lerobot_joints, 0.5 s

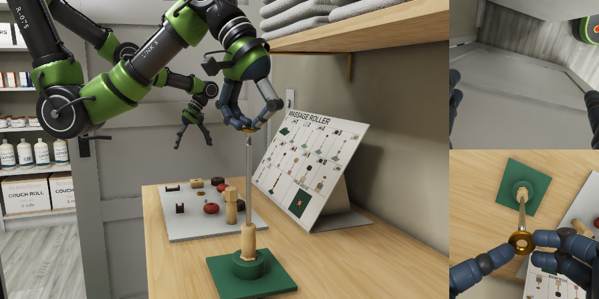R joints 36 11 120 -20 -95 -148, 440 -518 289, 9 3 -100, -27 96 0, 15, tips 0 -18 129, 12 16 132, -12 13 131. L joints 2 48 28 -1 -116 -2, 637 241 108, 0 0 -100, -100 0 0, 126, tips 0 75 145, 12 -74 147, -12 -74 147. Torso joints 816. Base. Camera 141 -995 378, 45 87 -22, 89 -46 -1
{"right_j1.pos": 36.4, "right_j2.pos": 11.3, "right_j3.pos": 119.6, "right_j4.pos": -19.9, "right_j5.pos": -94.8, "right_j6.pos": -148.3, "right_grip.pos": 12, "right_thumb_x.pos": 0.0, "right_thumb_y.pos": -17.5, "right_thumb_z.pos": 129.2, "right_index_x.pos": 11.5, "right_index_y.pos": 15.9, "right_index_z.pos": 131.6, "right_middle_x.pos": -11.5, "right_middle_y.pos": 13.3, "right_middle_z.pos": 131.0, "left_j1.pos": 1.9, "left_j2.pos": 47.7, "left_j3.pos": 28.1, "left_j4.pos": -1.4, "left_j5.pos": -115.7, "left_j6.pos": -2.1, "left_grip.pos": 100, "left_thumb_x.pos": 0.0, "left_thumb_y.pos": 75.2, "left_thumb_z.pos": 145.4, "left_index_x.pos": 11.5, "left_index_y.pos": -74.1, "left_index_z.pos": 146.5, "left_middle_x.pos": -11.5, "left_middle_y.pos": -74.1, "left_middle_z.pos": 146.5, "t1.pos": 815.9, "forward.pos": 0.0, "left.pos": 0.0, "turn_left.pos": 0.0}

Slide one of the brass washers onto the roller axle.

{"right_j1.pos": 38.0, "right_j2.pos": 6.7, "right_j3.pos": 117.4, "right_j4.pos": -16.7, "right_j5.pos": -86.5, "right_j6.pos": -145.1, "right_grip.pos": 0, "right_thumb_x.pos": 0.0, "right_thumb_y.pos": -12.4, "right_thumb_z.pos": 126.7, "right_index_x.pos": 11.5, "right_index_y.pos": 11.2, "right_index_z.pos": 128.8, "right_middle_x.pos": -11.5, "right_middle_y.pos": 10.9, "right_middle_z.pos": 130.1, "left_j1.pos": 1.9, "left_j2.pos": 47.6, "left_j3.pos": 28.2, "left_j4.pos": -1.4, "left_j5.pos": -115.8, "left_j6.pos": -2.1, "left_grip.pos": 100, "left_thumb_x.pos": 0.0, "left_thumb_y.pos": 75.2, "left_thumb_z.pos": 145.4, "left_index_x.pos": 11.5, "left_index_y.pos": -74.1, "left_index_z.pos": 146.5, "left_middle_x.pos": -11.5, "left_middle_y.pos": -74.1, "left_middle_z.pos": 146.5, "t1.pos": 815.9, "forward.pos": 0.0, "left.pos": 0.1, "turn_left.pos": 0.0}
